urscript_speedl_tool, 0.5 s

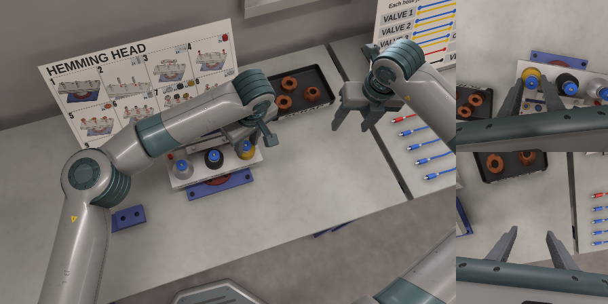R 319 775 392, 0 100 1, 100 0 -4, 66. L 51 812 352, 0 100 0, -81 0 -59, 38. Base. Camera 959, 0 93 38, 100 0 0

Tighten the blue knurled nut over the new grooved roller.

speedl(in_tool([0.000, 0.000, 0.000, 0.00, 0.00, 0.00]), a=5) # right
rq_move(124) # right
speedl(in_tool([0.001, 0.001, -0.002, -0.01, -0.01, -1.93]), a=5) # left
rq_move(178) # left
set_base([0.000, 0.000, 0.000])
